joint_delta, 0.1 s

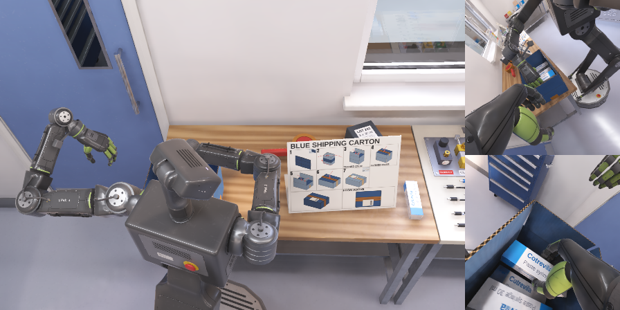R joints 76 -11 -93 81 90 -57 -16, 288 232 932, -8 -10 -99, -28 96 -8, 39, tips 15 20 124, 21 74 125, 4 74 125, -12 73 121, -27 72 109. L joints 115 111 -92 109 122 -107 -63, 217 464 1100, -11 5 -99, -27 96 8, 49, tips 15 -14 124, 21 -78 125, 4 -79 125, -13 -79 122, -28 -81 110. Torso joints 468. Base. Camera -472 -417 2331, 55 28 -79, 36 -93 -7

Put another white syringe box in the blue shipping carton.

R462501492486469508486485t500519496i500489498m500495499r500497499l500500500 L500500499500500501500499t500499500i500500500r500499500l500500500 T501 B500500500
